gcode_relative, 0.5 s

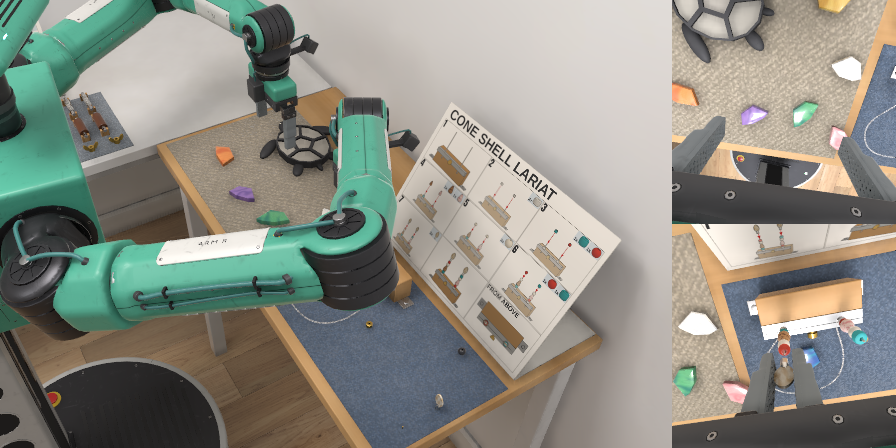R 580 -132 144, 0 -1 -100, 10 -99 1, 17. L 516 111 197, 1 0 -100, 10 -100 0, 110. Base. Camera 147 -953 1025, 31 65 -70, 91 -42 1

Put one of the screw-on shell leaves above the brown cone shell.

T1 G91 G1 X2.2 Y0.5 Z-6.8 A0.0 B0.0 C0.0 S0.0
